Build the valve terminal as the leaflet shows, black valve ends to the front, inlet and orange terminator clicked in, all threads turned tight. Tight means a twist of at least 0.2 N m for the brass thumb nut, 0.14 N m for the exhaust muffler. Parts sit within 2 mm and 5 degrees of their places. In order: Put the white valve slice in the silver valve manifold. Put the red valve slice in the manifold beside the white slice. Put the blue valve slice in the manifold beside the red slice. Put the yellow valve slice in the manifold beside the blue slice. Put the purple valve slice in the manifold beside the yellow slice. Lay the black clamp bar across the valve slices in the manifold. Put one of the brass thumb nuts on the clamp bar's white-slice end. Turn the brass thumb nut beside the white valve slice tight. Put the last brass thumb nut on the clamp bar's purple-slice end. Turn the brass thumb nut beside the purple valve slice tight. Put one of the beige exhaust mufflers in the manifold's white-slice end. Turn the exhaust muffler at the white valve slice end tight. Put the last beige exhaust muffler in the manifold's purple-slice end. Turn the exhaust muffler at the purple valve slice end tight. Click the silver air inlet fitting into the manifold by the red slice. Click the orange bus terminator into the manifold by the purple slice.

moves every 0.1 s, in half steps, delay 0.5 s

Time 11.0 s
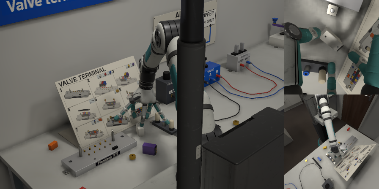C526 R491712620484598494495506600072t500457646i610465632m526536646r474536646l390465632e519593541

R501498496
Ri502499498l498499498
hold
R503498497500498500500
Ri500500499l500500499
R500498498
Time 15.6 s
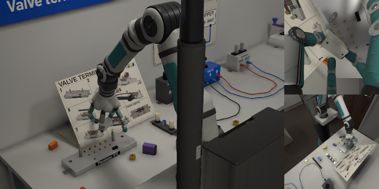C526 R452694589485596525437510423049t500467646i589471645m521530647r484522644l411471645e509572508

R461536467492434473500
R475540477496458484500
R490536489500482494500
R500526498
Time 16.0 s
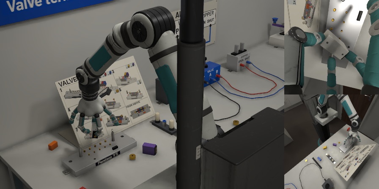C526 R442697580498599516501516401049t500467646i589471645m521530647r484522644l411471645e501576510

R502514500
R502506499
R502500499
hold
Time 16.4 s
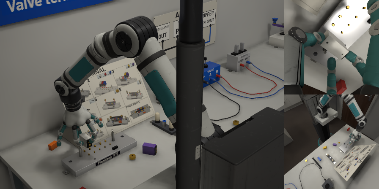C526 R433705574511598513548506413049t500467646i589471645m521530647r484522644l411471645e490583512

hold
hold
hold
R504498501
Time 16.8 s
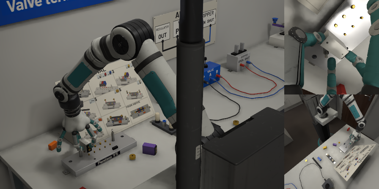C526 R433709573512598514550506414049t500467646i589471645m521530647r484522644l411471645e488585513

hold
R504498501
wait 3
R504502501498500500500
R506506501497500497500
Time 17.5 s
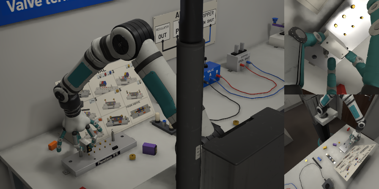C526 R433709573512598514550506414049t500467646i589471645m521530647r484522644l411471645e488585513

R506508501
R504508501
R502508500
R502508499
R502510499
R504510499
